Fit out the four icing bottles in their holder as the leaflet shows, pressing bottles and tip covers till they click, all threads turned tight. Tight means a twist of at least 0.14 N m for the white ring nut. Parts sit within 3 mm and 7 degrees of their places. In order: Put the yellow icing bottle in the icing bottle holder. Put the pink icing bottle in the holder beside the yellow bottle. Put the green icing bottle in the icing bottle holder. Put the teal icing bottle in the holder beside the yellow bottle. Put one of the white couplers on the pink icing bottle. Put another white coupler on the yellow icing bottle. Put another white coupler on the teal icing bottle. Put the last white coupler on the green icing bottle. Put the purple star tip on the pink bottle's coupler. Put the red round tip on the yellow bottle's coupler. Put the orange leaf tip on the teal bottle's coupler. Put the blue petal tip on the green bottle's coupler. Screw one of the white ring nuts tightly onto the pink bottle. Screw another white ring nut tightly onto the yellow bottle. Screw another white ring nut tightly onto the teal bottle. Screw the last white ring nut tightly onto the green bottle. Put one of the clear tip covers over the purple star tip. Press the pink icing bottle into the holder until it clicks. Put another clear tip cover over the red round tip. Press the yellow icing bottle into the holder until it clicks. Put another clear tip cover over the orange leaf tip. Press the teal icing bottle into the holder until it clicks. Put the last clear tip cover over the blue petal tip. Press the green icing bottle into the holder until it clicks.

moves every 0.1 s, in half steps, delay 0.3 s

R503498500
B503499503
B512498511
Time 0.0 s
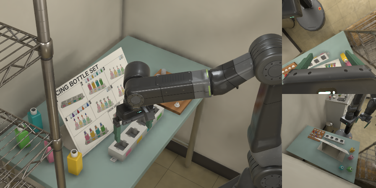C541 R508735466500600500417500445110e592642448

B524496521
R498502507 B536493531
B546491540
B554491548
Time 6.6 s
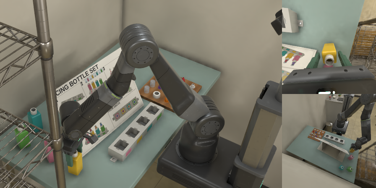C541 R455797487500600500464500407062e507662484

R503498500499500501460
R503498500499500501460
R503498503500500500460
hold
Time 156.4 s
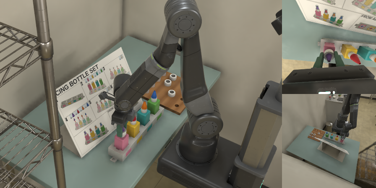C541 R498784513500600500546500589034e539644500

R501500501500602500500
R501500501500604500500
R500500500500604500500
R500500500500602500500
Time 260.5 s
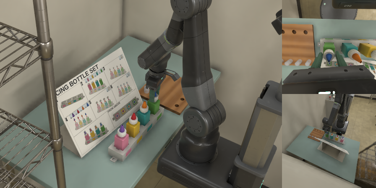C541 R531784568500600500475500403044e548644528

R501500499501398501500
R501498499500396500500
R500498500501396499500
R500500500500398500500
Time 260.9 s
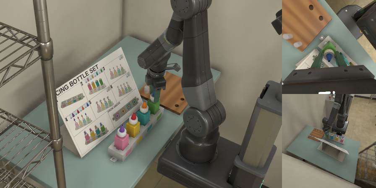C541 R532784568500600500549500413044e548644528

R500500497500398500500
R500498497500398500500
R501498499500400500500
R500500500500418500500
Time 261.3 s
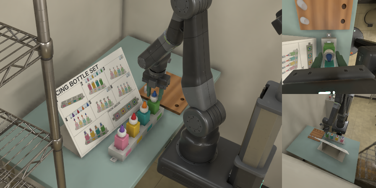C541 R532784568500600500596500472044e548644528

R500500500501442501460
R500498500501468501460
R501498499500490500460
R500500497500500500460
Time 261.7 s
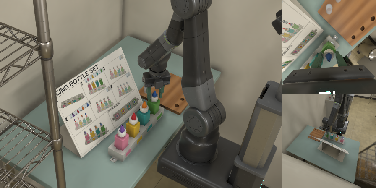C541 R531784568500600500593500537044e548644527

R501500499500500500490
R501500499500500500490
R501500499500502500490
hold
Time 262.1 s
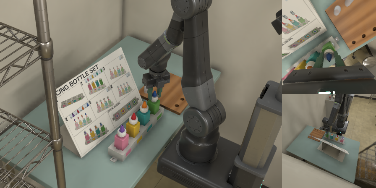C541 R531784568500600500589500545034e548644527

hold
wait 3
R501500499500520500500
R501500499500546500500
R501500499500572500500
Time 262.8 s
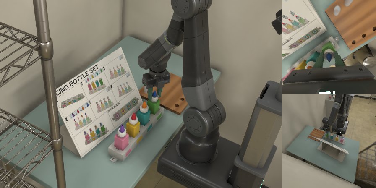C541 R531784568500600500590500544034e548644527

R501500499500592500500
R501500499500600500500
R501500499500602500500
R501500499500602500500
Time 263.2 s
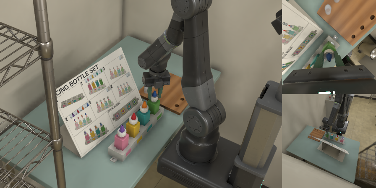C541 R531784568500600500600500506034e548644527

R501500499500602500500
R501500499500604500500
R501500499500604500500
R501500499500602500500
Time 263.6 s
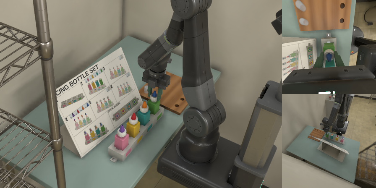C541 R532784568500600500576500435034e548644527

R501500499500602500500
R500500500500602500500
R500500500500602500500
R500500500500604500500
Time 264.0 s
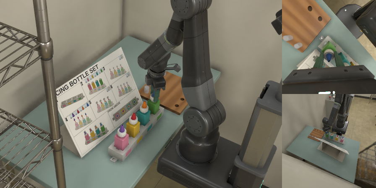C541 R532784568500600500510500400034e548644527

R500500500501604501500
R500500500501602501500
R500500500500602500500
R500500500500602500500
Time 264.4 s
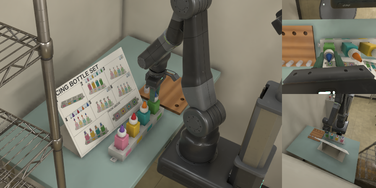C541 R532784568500600500438500422034e548644527

R500500500500602500500
R501500499500602500500
R501500499500604500500
R501500499500604500500
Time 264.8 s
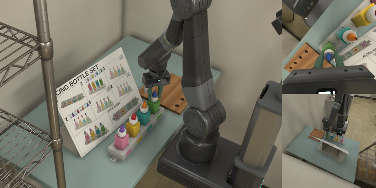C541 R531784568500600500401500486034e548644528

R501500499500602500500
R501500499500602500500
R501500499500602500500
R501500499500602500500
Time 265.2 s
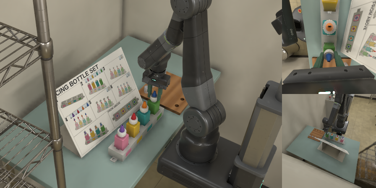C541 R531784568500600500419500559034e548644528

R501500499500604500500
R501500499500604500500
R501500499500600500500
R501500499500580500500
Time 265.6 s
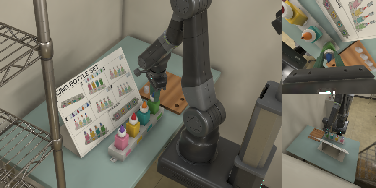C541 R531785568500600500483500598034e548644528

R501500499500558500510
R501500499500532500500
hold
hold
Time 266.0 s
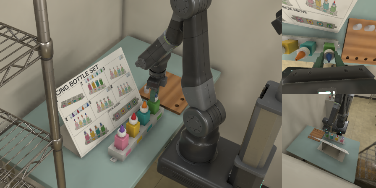C541 R531785568500600500546500589034e548644528

hold
hold
R500500500500496500500
R500500500500480500500
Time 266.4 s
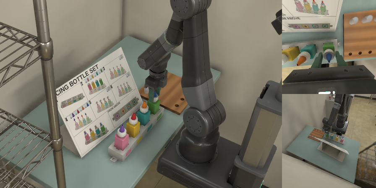C541 R532785568500600500554500584044e548644528

R500500500500456500500
R500498497500428500500
R500498497500408500500
R501500499500400500500
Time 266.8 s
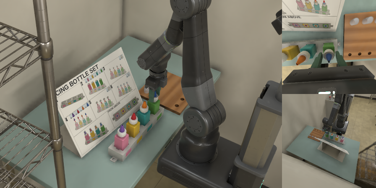C541 R532785568500600500545500589044e548644528

R500500500500398500500
R500500500500398500500
R500498500500398500500
R501498499500398500500
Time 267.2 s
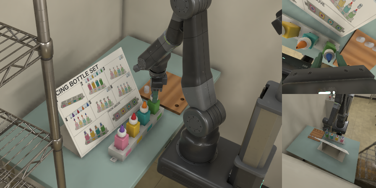C541 R532785568500600500479500598044e548644528

R501500499500398500500
R500500497500396500500
R499500499500396500500
R500500500500398500500
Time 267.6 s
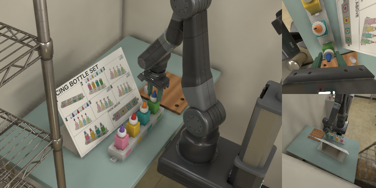C541 R532785568500600500417500556044e548644528

R500500500500398500500
R501498499500398500500
R501498499500398500500
R501500499500398500500
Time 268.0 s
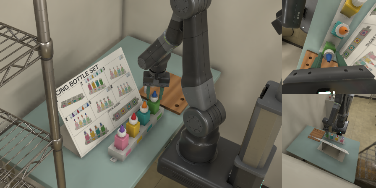C541 R531785568500600500402500483044e548644528

R500500500500396500500
R500500500500396500500
R501498499500398500500
R501498499500398500500
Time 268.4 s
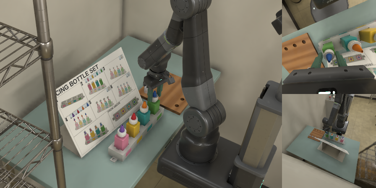C541 R532785568500600500441500419044e548644528

R500500497501398501500
R499500499501398501500
R500500500501396499500
R500498500501396499500
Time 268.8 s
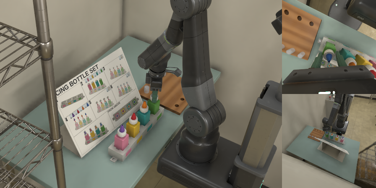C541 R532785568500600499514499401044e548644528

R501500499500398500500
R501500499500398500500
R500500500500398500500
R499498499500398500500
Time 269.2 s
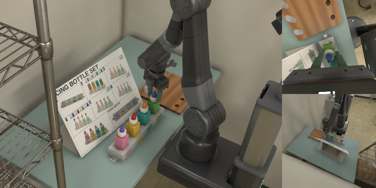C541 R531785568500600500579500439044e548644528

R501498499500400500500
R501500499500418500500
R501500499500442500460
R499500499500468500460
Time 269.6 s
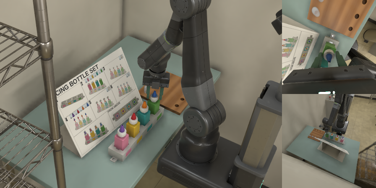C541 R531785568500600500599500510044e548644528

R499498499500490500460
hold
R501500499
R501500499500500500466
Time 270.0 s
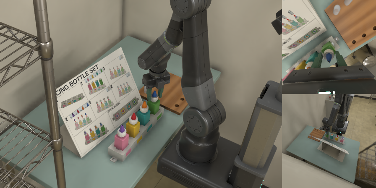C541 R531785568500600500589500546044e548644528

hold
hold
R500500500500522500500
R500500500500546500500
R500500500500572500500
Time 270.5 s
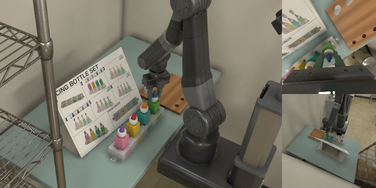C541 R531785568500600500589500545034e548644528

R501500499500592500500
R501500499500600500500
R501500499500602500500
R501500499500604500500
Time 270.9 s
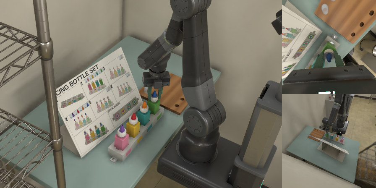C541 R531785568500600500600500497034e548644528

R501500499500604500500
R501500499500602500500
R501500499500602500500
R501500499500602500500
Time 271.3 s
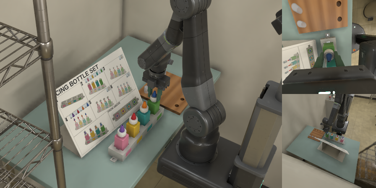C541 R531785568500600500570500428034e548644528

R501500499500604500500
R501500499500604500500
R501500499500602500500
R501500499500602500500
